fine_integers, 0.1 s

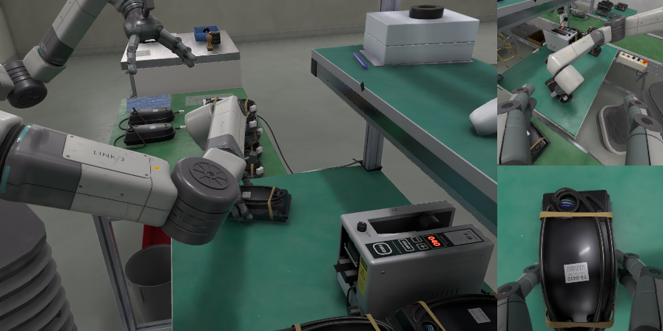R 627 -198 772, 23 -32 -92, -81 -59 0, 92, tips 0 -58 145, 12 53 146, -12 51 147. L 560 -2 1111, -13 -77 -63, -99 13 5, 126, tips 0 75 145, 12 -74 147, -12 -74 147. Camera 39 -840 1356, 60 64 -48, 71 -70 -5
62651,-19754,77216,25897,-13243,5339,9247,0,-5778,14541,1151,5300,14649,-1152,5058,14676,56016,-173,111114,15711,-17455,7033,12610,0,7516,14543,1152,-7410,14652,-1151,-7410,14652

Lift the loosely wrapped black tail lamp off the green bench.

62534,-19470,77224,25998,-13142,5271,7800,0,-2794,14440,1152,3004,14552,-1151,2928,14558,55985,-177,111130,15703,-17461,7049,12610,0,7516,14543,1151,-7410,14652,-1152,-7410,14652
